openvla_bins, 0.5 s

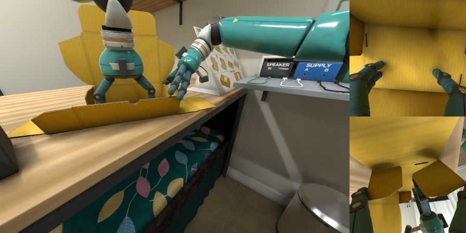R -33 -77 378, -67 74 8, 26 33 -91, 126, tips 0 -89 138, 12 107 125, -12 102 129. L -127 -23 337, -8 82 56, 93 -14 34, 103, tips 0 61 144, 12 -57 147, -12 -62 145. Base. Head -7 25. Camera 979, 0 -91 -42

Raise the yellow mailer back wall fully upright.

130 126 128 126 128 126 255 128 124 126 128 128 128 128 116 136 128 128 128 128 128 128 179 128 128 128 128 128 128 128 128 128 128 128 128 128 128
